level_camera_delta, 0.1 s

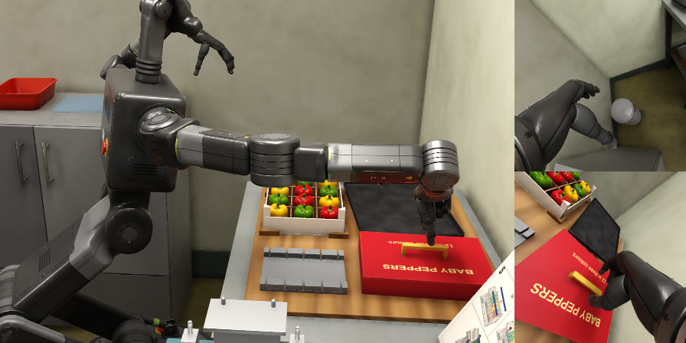R 364 605 1185, 17 98 1, 8 -2 100, 32, tips 15 14 125, 15 79 126, 6 44 74, -10 41 66, -21 39 59. L -139 467 2053, 0 100 0, -96 0 -29, 96, tips 15 12 123, 21 -106 124, 4 -106 125, -13 -107 122, -28 -104 102. Base. Camera 1517, 0 37 93, 100 -1 0

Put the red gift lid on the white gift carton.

R500503500500500501500t500499500i500500500m500500500r500500499l500500500 L500500500500500500500 B500500500
